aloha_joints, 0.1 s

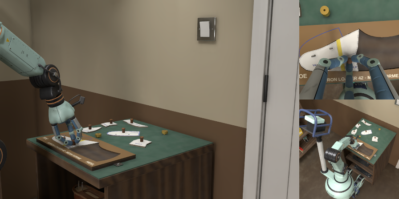R joints -14 -28 141 -17 34 150, 310 37 34, 36 -3 -93, -54 -82 -18, 11, tips 0 -13 146, 12 7 146, -11 7 146. Torso joints 51. Base. Camera -320 -1043 414, 67 72 -19, 73 -68 0
[-0.241, -0.491, 2.461, -0.304, 0.601, 2.625, 0.07, 0.000, -0.013, 0.146, 0.012, 0.007, 0.146, -0.011, 0.007, 0.146, 0.051, 0.000, 0.000, 0.000]

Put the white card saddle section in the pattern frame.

[-0.241, -0.490, 2.461, -0.303, 0.601, 2.623, 0.09, 0.000, -0.015, 0.146, 0.014, 0.009, 0.146, -0.013, 0.008, 0.146, 0.051, 0.000, 0.000, 0.000]
